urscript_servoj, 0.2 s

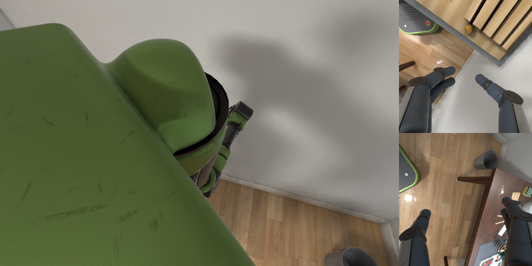R joints 21 -21 111 0 -105 0, 340 -316 111, 40 -15 -90, 85 -31 43, 126, tips 0 -75 146, 12 74 147, -12 74 147. L joints 38 10 88 -26 -70 -136, 446 559 169, -1 -4 -100, 19 98 -4, 36, tips 0 27 146, 12 -26 147, -12 -26 147. Torso joints 842. Base. Head 68 55. Camera 60 68 998, 22 54 -82, 93 -38 0
servoj([0.3589, -0.3639, 1.9353, -0.0003, -1.8282, -0.0080]) # right
rq_move(0) # right
set_thumb([0.000, -0.075, 0.146]) # right
set_index([0.012, 0.074, 0.147]) # right
set_middle([-0.012, 0.074, 0.147]) # right
servoj([0.6625, 0.1806, 1.5394, -0.4462, -1.2250, -2.3775]) # left
rq_move(182) # left
set_thumb([0.000, 0.027, 0.146]) # left
set_index([0.012, -0.026, 0.147]) # left
set_middle([-0.012, -0.026, 0.147]) # left
set_torso([0.842])
set_base([0.000, 0.000, 0.0000])
set_head([1.1813, 0.9522])

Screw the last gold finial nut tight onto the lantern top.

servoj([0.7791, 0.0719, 1.5310, -0.3386, -1.0203, -2.5796]) # left
rq_move(181) # left
set_index([0.012, -0.027, 0.147]) # left
set_base([0.000, 0.000, -0.0001])
